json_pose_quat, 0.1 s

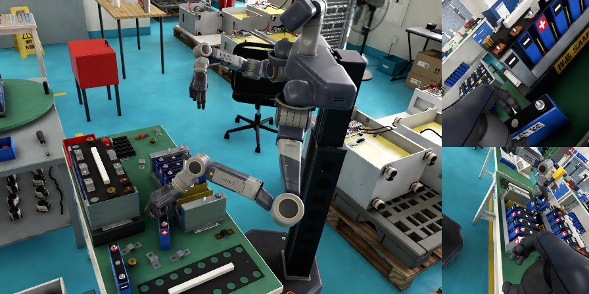R 413 -226 234, 0 0 -100, 0 100 0, 35, tips 15 22 125, 24 71 126, 6 72 125, -10 40 66, -22 39 60. L 486 352 98, 1 0 -100, -96 -27 -1, 42, tips 15 -18 124, 24 -75 126, 6 -75 125, -10 -40 66, -21 -39 59. Base. Camera 290 1222 962, 1 -83 -55, -100 -5 6
{"right": {"position": [0.413, -0.226, 0.234], "rotation": [0.001, -0.001, 1.000, 0.002], "gripper": 0.035, "thumb": [0.015, 0.022, 0.125], "index": [0.024, 0.071, 0.126], "middle": [0.006, 0.072, 0.125], "ring": [-0.010, 0.040, 0.066], "little": [-0.022, 0.039, 0.060]}, "left": {"position": [0.486, 0.352, 0.098], "rotation": [0.006, -0.798, 0.603, -0.004], "gripper": 0.042, "thumb": [0.015, -0.018, 0.124], "index": [0.024, -0.075, 0.126], "middle": [0.006, -0.075, 0.125], "ring": [-0.010, -0.040, 0.066], "little": [-0.021, -0.039, 0.059]}, "base": [0.000, 0.000, 0.000]}

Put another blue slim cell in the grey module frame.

{"right": {"thumb": [0.015, 0.021, 0.125], "index": [0.024, 0.072, 0.126], "little": [-0.021, 0.039, 0.060]}, "left": {"position": [0.486, 0.353, 0.097], "rotation": [0.007, -0.798, 0.603, -0.004], "thumb": [0.015, -0.019, 0.124], "middle": [0.006, -0.075, 0.126]}}
